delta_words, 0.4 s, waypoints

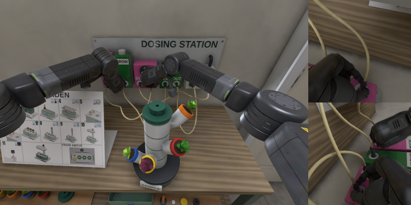R -14 354 588, 6 75 66, -100 7 0, 4, tips 17 34 124, 16 61 126, 7 45 63, -10 43 55, -22 42 51. L -223 355 592, -53 41 74, -56 -83 6, 5, tips 18 -33 125, 16 -60 125, 7 -45 63, -10 -43 56, -22 -42 50. Base. Head 0 33. Camera 547, 0 62 79, 100 0 0

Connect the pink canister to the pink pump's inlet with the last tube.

R left 2 up 1 near 16 tipaway 3 open 4t500497500i500502500m500500500r500499500l500500500 L down 1 near 15 tipaway 1 ccw 4 open 4t500502500i500498500m500500500r500500500l500500500 B499499501
